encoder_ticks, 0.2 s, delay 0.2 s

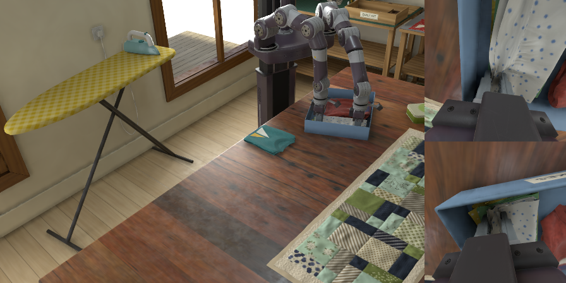R joints -15 57 29 86 1 7 150, 418 -91 29, 1 1 -100, -70 72 0, 26. L joints -17 84 9 45 1 42 -119, 560 31 27, 0 -1 -100, -69 72 -1, 20. Torso joints 831. Base. Camera 1910 -1254 1214, -77 29 -56, 41 91 -9
1874,2701,2375,3025,2057,2130,3757,26,1850,3000,2150,2564,2054,2522,694,20,831,0,0,2048

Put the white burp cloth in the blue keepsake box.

1884,2705,2370,3018,2058,2141,3746,37,1848,3012,2140,2551,2054,2534,696,26,831,0,0,2048
